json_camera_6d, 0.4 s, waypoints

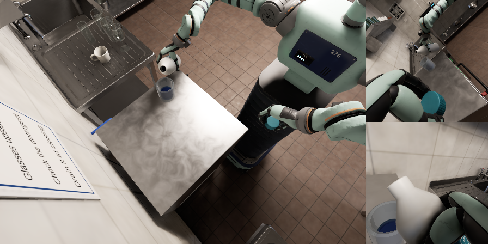R -71 -243 862, -2 82 57, -99 -10 12, 62, tips 13 -7 103, 17 69 105, 3 66 107. L 269 0 587, 0 36 93, 80 55 -22, 31, tips 11 -12 104, 17 -56 106, 3 -54 105. Camera 1891, -4 -39 -92
{"right": {"position": [-0.071, -0.243, 0.862], "rotation": [-0.154, 0.563, -0.812, -0.988, -0.103, 0.116], "gripper": 0.062, "thumb": [0.013, -0.007, 0.103], "index": [0.017, 0.069, 0.105], "middle": [0.003, 0.066, 0.107]}, "left": {"position": [0.269, 0.000, 0.587], "rotation": [0.596, -0.749, 0.290, 0.803, 0.555, -0.217], "gripper": 0.031, "thumb": [0.011, -0.012, 0.104], "index": [0.017, -0.056, 0.106], "middle": [0.003, -0.054, 0.105]}}

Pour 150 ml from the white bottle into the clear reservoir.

{"right": {"position": [-0.074, -0.244, 0.865], "rotation": [-0.157, 0.574, -0.804, -0.987, -0.114, 0.111], "gripper": 0.047, "thumb": [0.011, 0.000, 0.104], "index": [0.017, 0.044, 0.101], "middle": [0.004, 0.053, 0.103]}, "left": {"position": [0.270, 0.001, 0.587], "rotation": [0.596, -0.749, 0.290, 0.803, 0.555, -0.216], "gripper": 0.016, "thumb": [0.016, -0.042, 0.096], "index": [0.017, -0.036, 0.098], "middle": [0.003, -0.045, 0.101]}}
